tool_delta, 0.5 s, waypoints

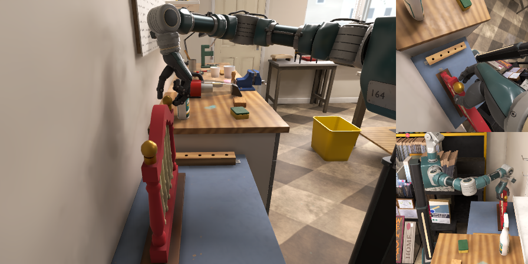R -94 202 709, -40 88 -26, 80 47 38, 39, tips 15 20 124, 23 74 126, 6 74 125, -10 40 66, -22 39 60. Base. Camera 1295, -1 41 91, 100 1 0

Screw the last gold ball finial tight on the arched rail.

R500500500500500500489t500504500i500494499m500492500r500500500l501500500 B500500500
